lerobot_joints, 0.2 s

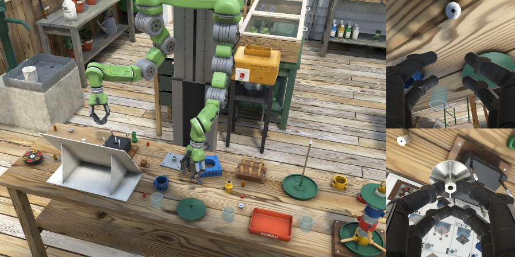R joints 32 -34 74 72 140 133 -16, 411 -356 185, 17 8 -98, -46 89 -1, 10, tips 18 -13 146, 18 14 146, -18 6 143, -18 -6 143. L joints 0 9 23 73 148 115 22, 573 171 100, 17 -10 -98, 51 86 0, 35, tips 18 25 146, 18 -25 146, -18 -25 146, -18 25 146. Torso joints 793. Base. Camera 1809 522 1270, -78 -22 -58, -28 96 1
{"right_j1.pos": 32.0, "right_j2.pos": -34.2, "right_j3.pos": 73.8, "right_j4.pos": 72.1, "right_j5.pos": 140.3, "right_j6.pos": 133.4, "right_j7.pos": -15.9, "right_grip.pos": 8, "right_thumb_x.pos": 18.4, "right_thumb_y.pos": -12.8, "right_thumb_z.pos": 146.2, "right_index_x.pos": 18.4, "right_index_y.pos": 13.6, "right_index_z.pos": 146.4, "right_middle_x.pos": -18.4, "right_middle_y.pos": 5.7, "right_middle_z.pos": 142.7, "right_ring_x.pos": -18.4, "right_ring_y.pos": -5.7, "right_ring_z.pos": 142.7, "left_j1.pos": 0.0, "left_j2.pos": 8.5, "left_j3.pos": 22.9, "left_j4.pos": 72.5, "left_j5.pos": 147.7, "left_j6.pos": 115.3, "left_j7.pos": 22.0, "left_grip.pos": 27, "left_thumb_x.pos": 18.3, "left_thumb_y.pos": 25.3, "left_thumb_z.pos": 146.3, "left_index_x.pos": 18.4, "left_index_y.pos": -25.4, "left_index_z.pos": 146.4, "left_middle_x.pos": -18.4, "left_middle_y.pos": -24.9, "left_middle_z.pos": 146.2, "left_ring_x.pos": -18.4, "left_ring_y.pos": 24.9, "left_ring_z.pos": 146.2, "t1.pos": 793.2, "forward.pos": 0.0, "left.pos": 0.0, "turn_left.pos": 0.0}

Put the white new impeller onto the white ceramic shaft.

{"right_j1.pos": 21.8, "right_j2.pos": -29.3, "right_j3.pos": 70.4, "right_j4.pos": 71.5, "right_j5.pos": 140.1, "right_j6.pos": 132.6, "right_j7.pos": -5.3, "right_grip.pos": 0, "right_thumb_x.pos": 18.4, "right_thumb_y.pos": 1.1, "right_thumb_z.pos": 140.2, "right_index_x.pos": 18.4, "right_index_y.pos": -6.3, "right_index_z.pos": 138.1, "right_middle_x.pos": -18.4, "right_middle_y.pos": -4.3, "right_middle_z.pos": 137.9, "right_ring_x.pos": -18.4, "right_ring_y.pos": 4.3, "right_ring_z.pos": 137.9, "left_j1.pos": 0.0, "left_j2.pos": 8.5, "left_j3.pos": 23.0, "left_j4.pos": 72.5, "left_j5.pos": 147.7, "left_j6.pos": 115.3, "left_j7.pos": 22.0, "left_grip.pos": 28, "left_thumb_x.pos": 18.3, "left_thumb_y.pos": 25.2, "left_thumb_z.pos": 146.3, "left_index_x.pos": 18.4, "left_index_y.pos": -25.1, "left_index_z.pos": 146.3, "left_middle_x.pos": -18.4, "left_middle_y.pos": -25.0, "left_middle_z.pos": 146.1, "left_ring_x.pos": -18.4, "left_ring_y.pos": 25.0, "left_ring_z.pos": 146.1, "t1.pos": 793.2, "forward.pos": 0.1, "left.pos": 0.1, "turn_left.pos": 0.0}
